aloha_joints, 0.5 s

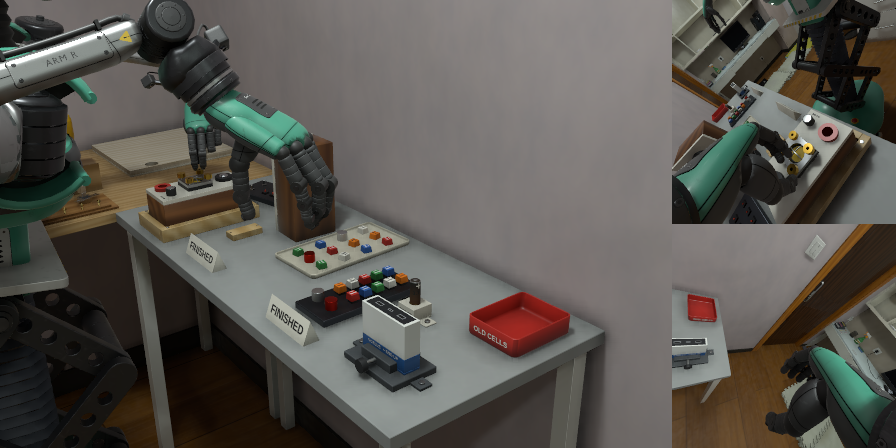R joints 83 138 -54 139 90 -74 48, 261 -478 343, 1 -1 -100, 77 -63 1, 60, tips 15 9 124, 21 84 125, 4 84 125, -12 85 122, -27 87 109. L joints 103 71 -113 78 133 -83 -105, 438 388 132, -1 -1 -100, 24 97 -1, 24, tips 16 -27 124, 23 -67 125, 6 -66 126, -10 -40 66, -21 -39 60. Torso joints 264. Base. Camera -43 -1186 645, 43 82 -39, 88 -47 -3
[1.801, 1.243, -1.965, 1.362, 2.322, -1.454, -1.838, 0.25, 0.016, -0.027, 0.124, 0.023, -0.067, 0.125, 0.006, -0.066, 0.126, -0.010, -0.040, 0.066, -0.021, -0.039, 0.060, 1.457, 2.402, -0.934, 2.430, 1.570, -1.298, 0.830, 0.62, 0.015, 0.009, 0.124, 0.021, 0.084, 0.125, 0.004, 0.084, 0.125, -0.012, 0.085, 0.122, -0.027, 0.087, 0.109, 0.264, 0.000, 0.000, 0.000]

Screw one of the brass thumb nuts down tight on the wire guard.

[1.803, 1.344, -1.950, 1.468, 2.306, -1.310, -1.639, 0.25, 0.016, -0.027, 0.124, 0.023, -0.067, 0.125, 0.006, -0.066, 0.126, -0.010, -0.040, 0.066, -0.021, -0.039, 0.060, 1.460, 2.406, -0.934, 2.432, 1.572, -1.299, 0.828, 0.63, 0.015, 0.009, 0.124, 0.021, 0.085, 0.126, 0.004, 0.085, 0.125, -0.012, 0.085, 0.122, -0.027, 0.087, 0.109, 0.264, 0.000, 0.000, 0.000]
